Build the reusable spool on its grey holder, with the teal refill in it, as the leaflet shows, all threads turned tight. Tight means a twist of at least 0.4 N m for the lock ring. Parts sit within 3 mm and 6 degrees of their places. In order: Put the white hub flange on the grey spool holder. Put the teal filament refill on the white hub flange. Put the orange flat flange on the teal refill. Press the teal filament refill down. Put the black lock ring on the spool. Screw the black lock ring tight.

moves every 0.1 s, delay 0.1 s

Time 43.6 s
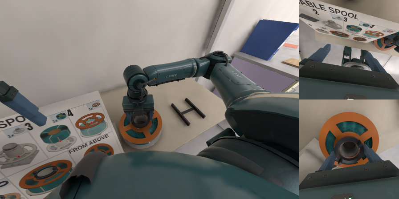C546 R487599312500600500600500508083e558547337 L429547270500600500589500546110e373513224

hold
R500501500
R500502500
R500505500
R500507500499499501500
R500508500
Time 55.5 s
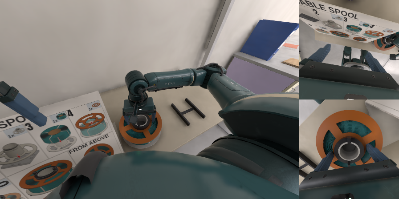C546 R487604312500600500405500467103e559557335 L429547270500600500589500546110e373513224

R501500501500447501500
R500500500500447500500
R500500500501447500500
R500500500501446501500
R500500500500447501500
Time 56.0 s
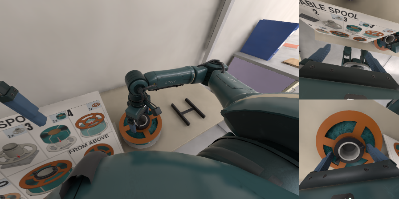C546 R487604312500600500473500404103e559554336 L429547270500600500589500546110e373513224

R500500500500447500500
R500500500500447500500e499493501
R500500500500447500500
R500500500500447501500
R500500500500446501500
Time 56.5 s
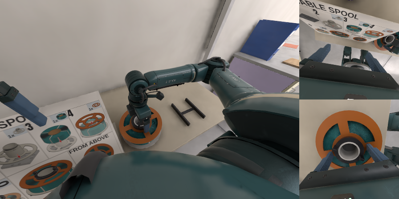C546 R487604312499600500572500430103e559552336 L429547270500600500589500546110e373513224

R500500500500447500500
R500500500501447500500
R500500500501447501500
R500500500500447501500e501492501
R500500500500447500500
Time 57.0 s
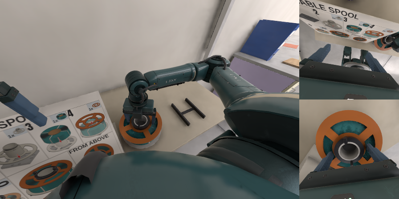C546 R487604312499600500598501520103e559550336 L429547270500600500589500546110e373513224

R500500500500448500500
R500500500500457500500
R500500500500469500500
R500500500500483500500
hold
